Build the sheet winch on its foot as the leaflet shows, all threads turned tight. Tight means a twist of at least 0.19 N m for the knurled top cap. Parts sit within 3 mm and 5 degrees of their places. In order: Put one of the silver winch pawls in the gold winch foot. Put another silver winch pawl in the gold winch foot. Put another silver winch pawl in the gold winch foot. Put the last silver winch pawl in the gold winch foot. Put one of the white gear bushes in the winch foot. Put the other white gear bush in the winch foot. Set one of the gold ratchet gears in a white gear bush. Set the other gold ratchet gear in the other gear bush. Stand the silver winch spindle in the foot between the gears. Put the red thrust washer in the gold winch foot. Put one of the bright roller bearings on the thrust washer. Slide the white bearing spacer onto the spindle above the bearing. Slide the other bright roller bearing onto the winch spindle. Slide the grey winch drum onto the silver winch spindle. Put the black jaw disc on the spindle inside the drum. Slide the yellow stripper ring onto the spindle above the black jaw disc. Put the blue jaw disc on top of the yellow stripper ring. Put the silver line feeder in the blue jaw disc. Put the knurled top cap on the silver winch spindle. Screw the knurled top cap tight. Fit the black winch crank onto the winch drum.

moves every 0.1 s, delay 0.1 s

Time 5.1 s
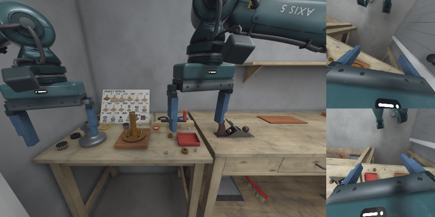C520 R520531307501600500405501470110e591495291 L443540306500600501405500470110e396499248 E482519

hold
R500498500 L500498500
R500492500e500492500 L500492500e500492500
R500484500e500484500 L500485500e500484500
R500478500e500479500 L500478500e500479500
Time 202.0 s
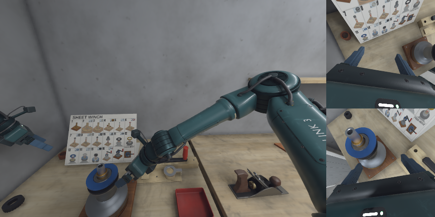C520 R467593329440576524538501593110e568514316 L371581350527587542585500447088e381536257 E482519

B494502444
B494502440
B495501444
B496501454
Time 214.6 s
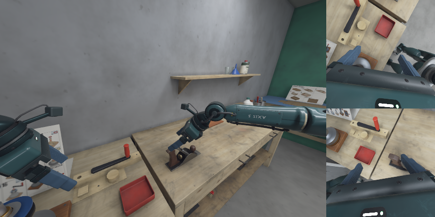C520 R513577354440576525538500592110e609530301 L436566306528591531574500433107e373522230 E482519

hold
hold
L501500500
hold
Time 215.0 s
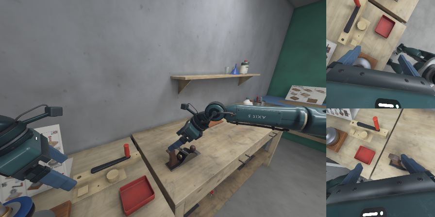C520 R513577354440576525538500592110e610530300 L436566306528591531574500433107e374522231 E482519

hold
hold
E507504
E529515
E561530
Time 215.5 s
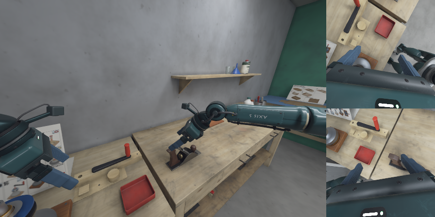C521 R517577354441576527542500591110e612530296 L439565308529591530572500430107e374522235 E484521

E594547
E621560
E636568
E638569
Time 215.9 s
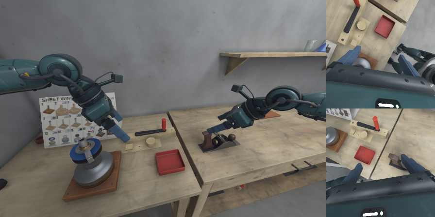C532 R563572339456576547573500569110e630526250 L474561326538591517540500408107e386517283 E506531

E626563
E600551
E565533
hold
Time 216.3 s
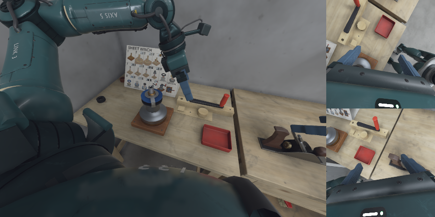C547 R610567295485576563597500523110e623520185 L527556328542591495489500401107e429512335 E536546

hold
hold
hold
hold
hold
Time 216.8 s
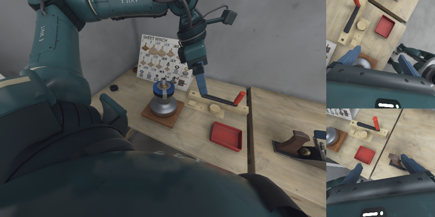C549 R615566287490576564599500516110e620519176 L534555327541591492482500402107e437511341 E541549

L495494503500502500488
L487489508500503501476
L475494516501505502500
L465504522501507503478
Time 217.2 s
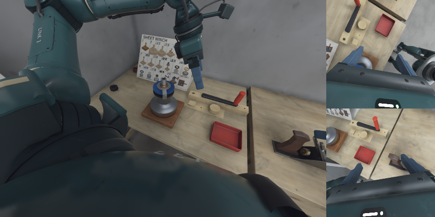C549 R615566287490576564599500516110e619519176 L530552329540591491478500402089e435512340 E541549

L460512526500509503500
L459515527501510503500
L459517527501510504500
L458517526502510504500
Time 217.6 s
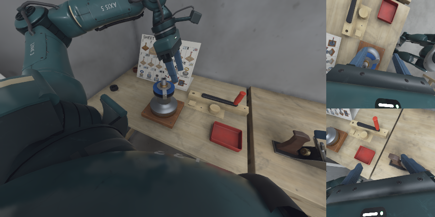C549 R615566287490576564599500516110e620519176 L511558342534593487464500407072e420524337 E541549

L458518527502510504500
L458517527502511504500
L458517527502511504500
L458517528503511504500
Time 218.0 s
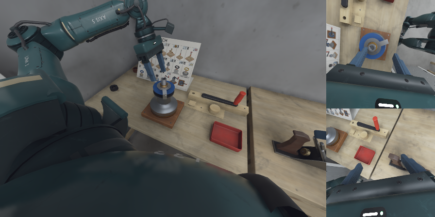C549 R615566287490576564599500516110e620519176 L494565352527595485451500413072e413530333 E541549

L458517528503511504500
L459517528503511504500
L459518528503512504500
L459517527503512503500
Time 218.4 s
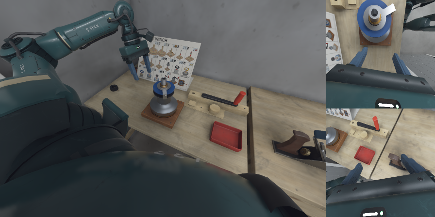C549 R615566287490576564599500516110e620519176 L474573365518597485435500424072e407536328 E541549

L459517527503511503500
L459517528504511503500
L459517529504512503500
L459517529504512503500
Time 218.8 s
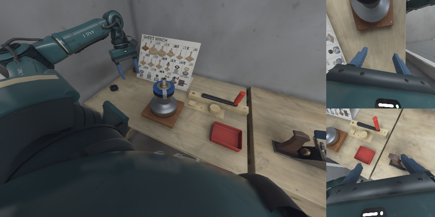C549 R615566287490576564599500516110e620519176 L458580376512598486425500434072e405538326 E541549

L460517528504511503500
L460517528505511503500
L459517529505511502500
L459517529504510502500
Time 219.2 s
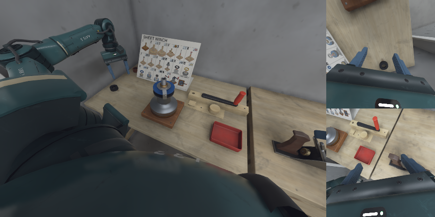C549 R615566287490576564599500516110e620519176 L437588389506599490413500450072e405538326 E541549

L461520529504510502500
L463523528505510502500
Re499500500 L467529526505510502500e511496510
L472535523505509501500
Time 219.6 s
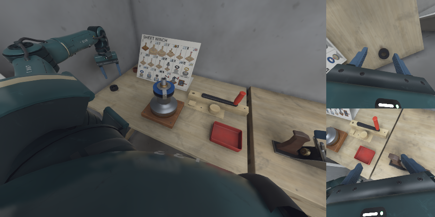C549 R615566287490576564599500516110e620519176 L422597399502600494408500462072e407538328 E541549

L479539519505509501500
L485542511504508501500
L494533506503505501500
L498522503502503501500
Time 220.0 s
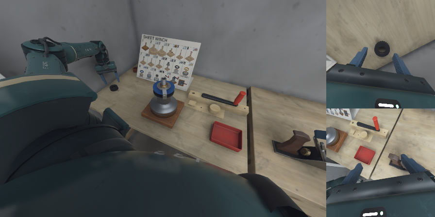C549 R615566287490576564599500516110e619519176 L413613405500600499403500474072e413538333 E541549

L501511501
hold
hold
hold
L497507501
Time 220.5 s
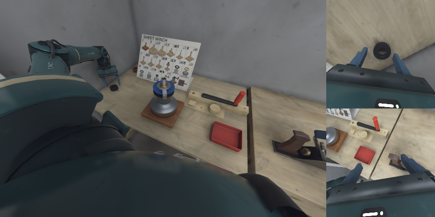C549 R615566287490576564599500516110e620519176 L413617406500600500403500476072e415539335 E541549

L495514502
L496516501
L499514500
L500508500
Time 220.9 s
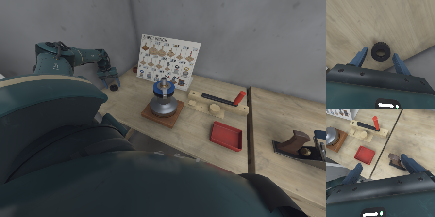C549 R615566287490576564599500516110e620519176 L412622406500600500403500476072e417541336 E541549

hold
hold
L500500500501500499460
L500500500501500500460
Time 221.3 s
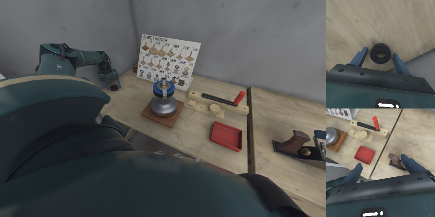C549 R615566287490576564599500516110e619519176 L412624406500600500403500476072e417541336 E541549

L500500500500500500460
L500500500499500500460
L500500500500500500490
L500500500500500500490
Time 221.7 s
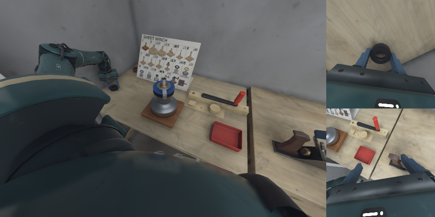C549 R615566287490576564599500516110e619519176 L412624406500600500403500476054e418541337 E541549

L500500500500500500490
hold
hold
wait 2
L500491500500499500500
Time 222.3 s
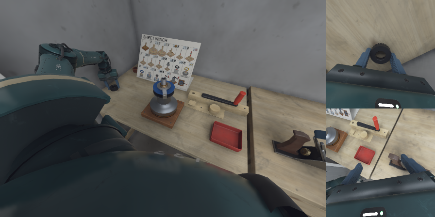C549 R615566287490576564599500516110e620519176 L412624406500600500403500476054e417541336 E541549

L502480499500497500500
L509469497500494500500
L519464495499490500500
L530465494499487500500
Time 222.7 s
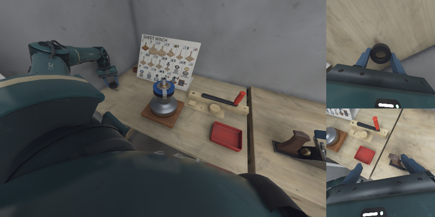C549 R615566287490576564599500516110e620519176 L414616406500600501404500471054e414539334 E541549

L538470492499486500500
L543475491499486500500
L545478490500485500500
L545478490500484500500
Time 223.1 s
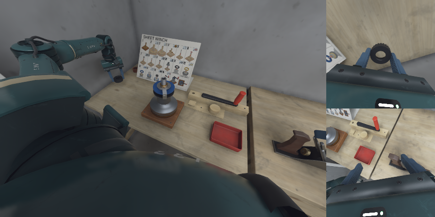C549 R615566287490576564599500516110e620519176 L429603403500600500412500452054e410537331 E541549

L545478489499483500500
L545478487499483500500
L543479484499483500500
L542478482500483500500
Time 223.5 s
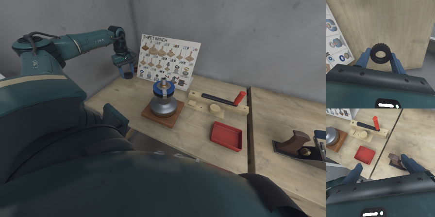C549 R615566287490576564599500516110e619519176 L449593398499600501427500432054e412535333 E541549

L541478479500483500500
L539478476499483500500
L538478474499482500500
L536478472500483500500
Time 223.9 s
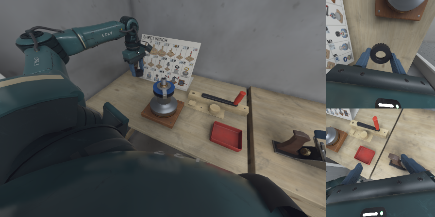C549 R615566287490576564599500516110e619519176 L467584389499600501446500416054e415533335 E541549

L534478470500483500500
L532479467499484500500
L531479466499484500500e509487504
L530479466500485500500
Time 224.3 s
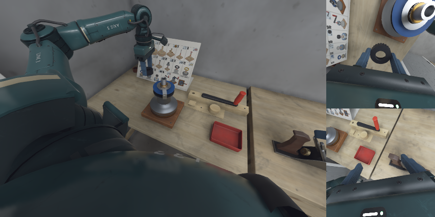C549 R615566287490576564599500516110e620519176 L484573374499600501472501404054e420528338 E541549

L530479465500485500500
L529483467499487500500
L527488470499489500500
L518499479500492500500
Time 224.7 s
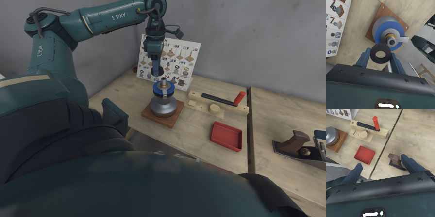C549 R615566287490576564599500516110e620519176 L496566361499600501491501400054e425524340 E541549

L509508489500495500500
L503508496
hold
hold
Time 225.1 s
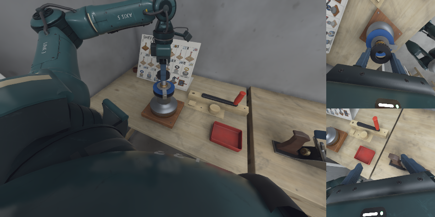C549 R615566287490576564599500516110e620519176 L501567355499600501499501400054e428523341 E541549

hold
L501506502500500499500
L502512503
L501512501
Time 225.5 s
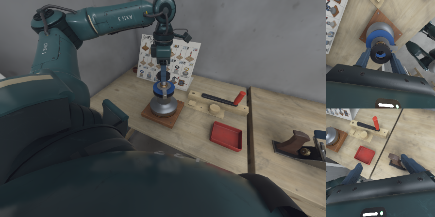C549 R615566287490576564599500516110e620519176 L501569355500600500499500400054e428523341 E541549

L500508500501500500500
L500506500
L500505500
L500507500
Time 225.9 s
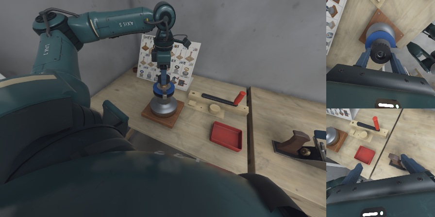C549 R615566287490576564599500516110e620519176 L502572356500600501499501400054e428524341 E541549

L500510500
L500511500
L500509500
hold
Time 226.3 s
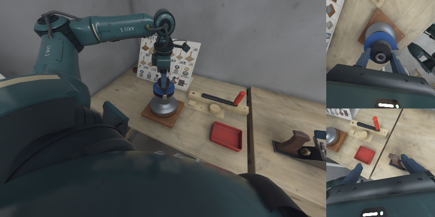C549 R615566287490576564599500516110e620519176 L502577355500600501499501400054e428526341 E541549

hold
hold
L500502501500521500500e499497499
L500502501500542500500
L500502500500550500500
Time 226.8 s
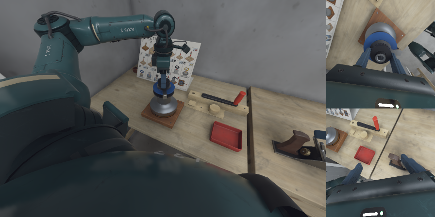C549 R615566287490576564599500516110e620519176 L502577356500600501478501402054e428525341 E541549

L500502500500552500500
L500502500500552501500
L500502500500552501500e500498500
L500502500500552501500
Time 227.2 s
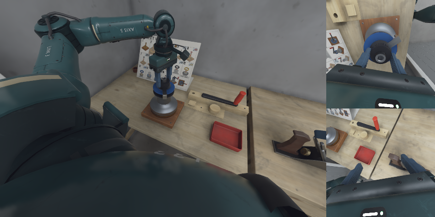C549 R615566287490576564599500516110e620519176 L502577356500600501417501445054e428526341 E541549

L500502500500551501500
L500502500500551500500
L499502500500551501500
L499502500500552501500
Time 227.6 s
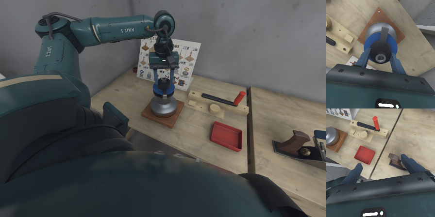C549 R615566287490576564599500516110e619519176 L502577356501600501402500518054e428527341 E541549

L499502500500551501500e500499500
L499502500500551501500
L499502500500548501500
L499502500500531501500
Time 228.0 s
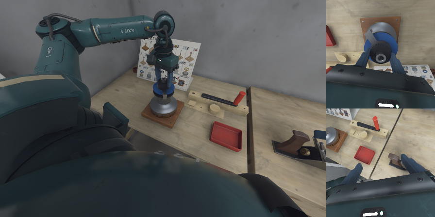C549 R615566287490576564599500516110e619519176 L502577356501600501440500580054e428528342 E541549

L499502500500512501500
hold
hold
L499502500501500501510
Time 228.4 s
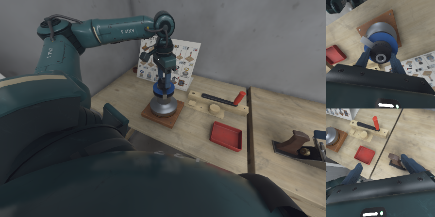C549 R615566287490576564599500516110e619519176 L502577356501600501455500590054e428528342 E541549

hold
hold
hold
L500500500500497500500
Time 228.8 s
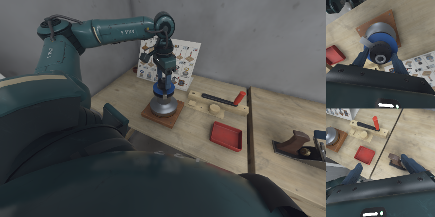C549 R615566287490576564599500516110e620519176 L502578356500600501455499589064e428528341 E541549

L500500500500479500500
L500500500500459500500e499496499
L500500500500450500500
L500499500500448500500
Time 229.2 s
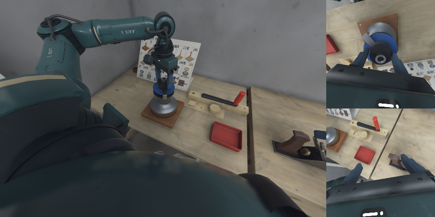C549 R615566287490576564599500516110e620519176 L502577355500600502424499564064e428526341 E541549

L500500500500448499500
L500500500500448499500
L500500500500447500500e500498500
L500500500500447500500
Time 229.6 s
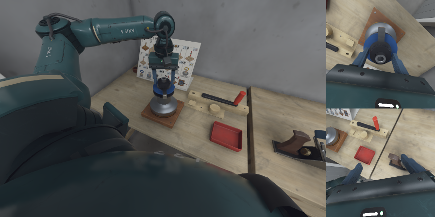C549 R615566287490576564599500516110e620519176 L502577355500600501400500492064e428526341 E541549

L500500500500449499500
L500500500500448499500e499498499
L500500500500448500500
L500500500500448500500
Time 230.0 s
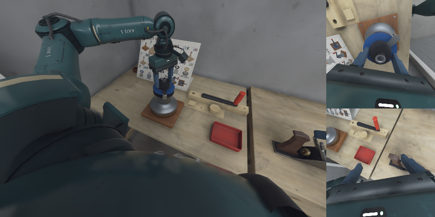C549 R615566287490576564599500516110e620519176 L502577355500600501428501431064e428526341 E541549

L500500500500448500500
L500500500500448499500e499497499
L500500500500448499500
L500500500500448500500
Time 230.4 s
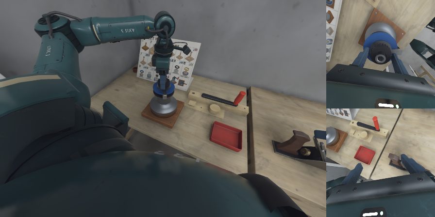C549 R615566287490576564599500516110e620519176 L502577355500600501498501400064e428526341 E541549

L500500500500448500500
L500500500500448500500
L500500500500448500500e499496499
L500500500500448500500
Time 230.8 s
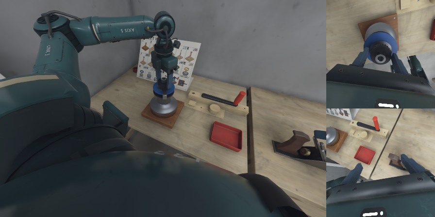C549 R615566287490576564599500516110e619519176 L501577355500600501575501434064e428525341 E541549

L500500500500448500500
L500500500500447500500
L500500500500447500500
L500500500500449499500e500496499
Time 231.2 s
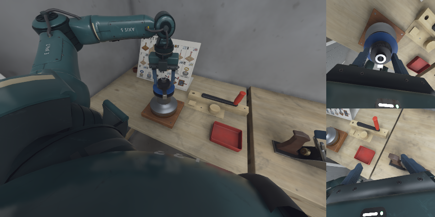C549 R615566287490576564599500516110e619519176 L502577356500600501600500497064e428525341 E541549

L500500500500448499500
L500500500500448500500
L500501500500448500500
L500500500500451500500
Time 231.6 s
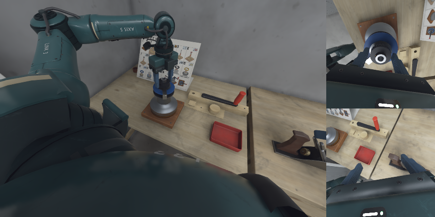C549 R615566287490576564599500516110e620519176 L502577356500600501573499568064e428524341 E541549

L500500500500470500500
L500500500500489500500
hold
L500500500500500500460
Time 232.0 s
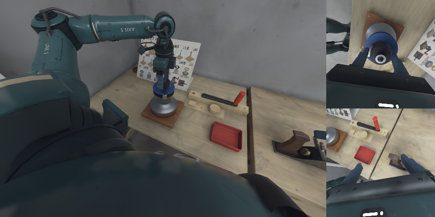C549 R615566287490576564599500516110e620519176 L502578356500600501534499594064e428524341 E541549

L500500500500501500460
L500500500500501500460
L500500500500500500490
L500500500500503500490
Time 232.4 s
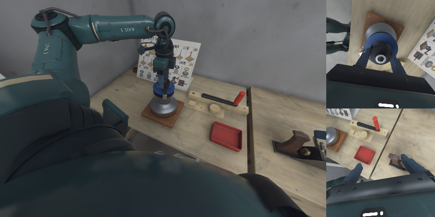C549 R615566287490576564599500516110e620519176 L502578355500600501535499594054e428524341 E541549

L500500500500522500490e499497499
L500500500500542500500
L500500500500550500500
L500500500500552500500
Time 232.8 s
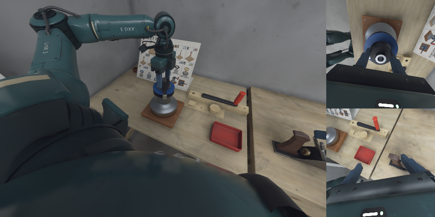C549 R615566287490576564599500516110e619519176 L502577356500600501562499578054e428523341 E541549

L500500500500552500500
L500500500500552500500e501499500
L500500500500552501500
L499500500500552501500
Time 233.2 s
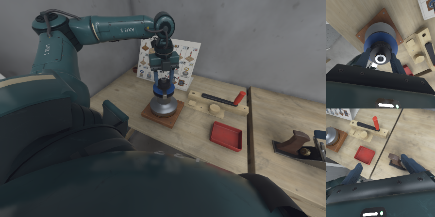C549 R615566287490576564599500516110e620519176 L502578356500600501599499512054e428524341 E541549

L499500500500553501500
L499500500500552501500
L499500500500552501500e500498500
L499500500501552501500
